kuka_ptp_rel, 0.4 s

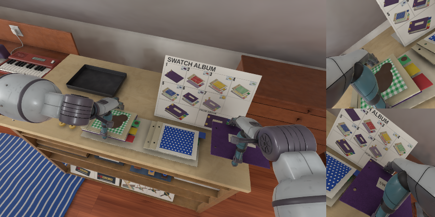R joints 85 73 -54 100 71 -59 17, 757 -478 132, -1 0 -100, 99 15 -1, 119, tips 22 -24 145, 30 140 147, 6 136 151. L joints 101 35 -86 118 35 -91 89, 689 23 60, 3 1 -100, -99 -13 -3, 119, tips 21 21 147, 30 -139 148, 6 -139 149. Torso joints 406. Base. Camera 369 -301 672, 61 19 -77, 37 -92 7

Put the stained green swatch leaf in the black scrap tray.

R: PTP_REL {A1 0.10, A2 -0.03, A3 0.02, A4 0.11, A5 -0.09, A6 -0.15, A7 0.12}
L: PTP_REL {A1 2.71, A2 1.95, A3 1.62, A4 1.76, A5 3.55, A6 -0.99, A7 -1.30}
